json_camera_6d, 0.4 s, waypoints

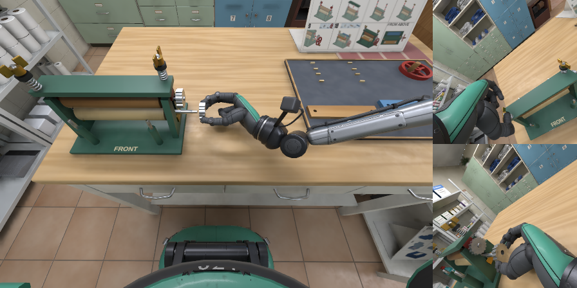R -26 -85 409, -98 7 16, 2 -87 50, 34, tips 14 19 124, 24 69 125, 6 67 125, -10 43 56, -22 42 51. L -308 -157 209, 0 50 87, 0 87 -50, 18, tips 17 -24 107, 17 -70 107, 6 -43 74, -10 -40 66, -21 -39 60. Base. Head 0 46. Camera 381, 0 -50 -86
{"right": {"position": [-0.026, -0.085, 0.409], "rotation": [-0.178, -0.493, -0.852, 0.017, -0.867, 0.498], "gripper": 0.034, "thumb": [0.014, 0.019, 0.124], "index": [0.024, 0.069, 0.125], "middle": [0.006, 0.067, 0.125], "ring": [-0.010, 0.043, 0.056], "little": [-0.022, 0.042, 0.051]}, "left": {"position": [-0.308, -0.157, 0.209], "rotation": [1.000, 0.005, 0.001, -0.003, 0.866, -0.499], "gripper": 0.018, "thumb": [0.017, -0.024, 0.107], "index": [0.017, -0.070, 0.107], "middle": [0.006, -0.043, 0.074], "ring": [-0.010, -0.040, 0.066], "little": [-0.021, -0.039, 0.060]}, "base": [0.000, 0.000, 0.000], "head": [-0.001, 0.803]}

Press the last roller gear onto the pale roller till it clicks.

{"right": {"position": [-0.037, -0.083, 0.408], "rotation": [-0.187, -0.492, -0.850, 0.017, -0.867, 0.498], "gripper": 0.019, "thumb": [0.017, 0.045, 0.117], "index": [0.022, 0.055, 0.121], "middle": [0.006, 0.056, 0.120], "ring": [-0.010, 0.043, 0.056], "little": [-0.022, 0.042, 0.051]}, "left": {"position": [-0.308, -0.157, 0.209], "rotation": [1.000, 0.004, 0.001, -0.003, 0.866, -0.500], "gripper": 0.018, "thumb": [0.016, -0.023, 0.107], "index": [0.017, -0.070, 0.107], "middle": [0.006, -0.043, 0.073], "ring": [-0.010, -0.040, 0.065], "little": [-0.021, -0.039, 0.060]}, "base": [0.000, 0.000, 0.000], "head": [0.000, 0.802]}
